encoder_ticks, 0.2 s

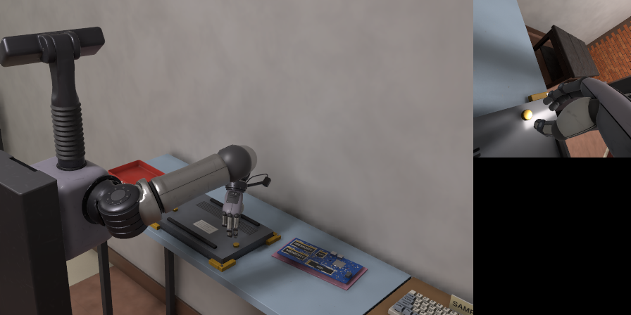R joints 108 26 49 79 124 99 13, 461 -166 81, 0 0 -100, -90 -44 0, 24, tips 12 22 104, 20 58 105, 5 58 105, -8 34 56. Torso joints 742. Base. Camera -658 -1068 991, 70 57 -43, 64 -77 3
3282,2349,2606,2948,3454,3176,2193,24,12,22,104,20,58,105,5,58,105,-8,34,56,742,0,0,2048

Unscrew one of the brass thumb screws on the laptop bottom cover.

3257,2380,2610,2883,3571,3149,2375,28,12,19,105,20,59,105,5,60,105,-8,34,56,742,0,0,2048
